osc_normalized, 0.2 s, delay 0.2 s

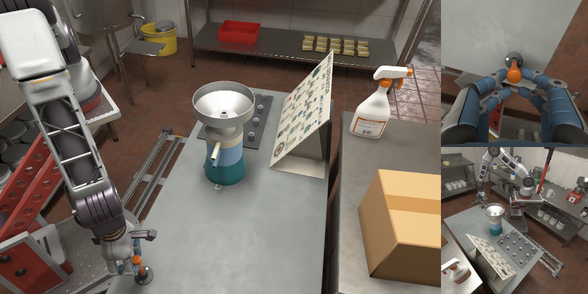R 132 -533 879, 0 -1 -100, -50 -86 1, 19, tips 18 -18 146, 18 18 146, -18 14 145, -18 -14 145. Base. Camera 153 -955 1625, 37 60 -71, 83 -55 -3

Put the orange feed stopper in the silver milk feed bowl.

[0.000, 0.000, 0.025, 0.000, 0.000, 0.000, 0.95, 0.000, 0.000, 0.000, 0.000, 0.000, 0.000, 0.000, 0.000, 0.000, 0.000, -0.006, 0.005, 0.000, 0.000, 0.000]
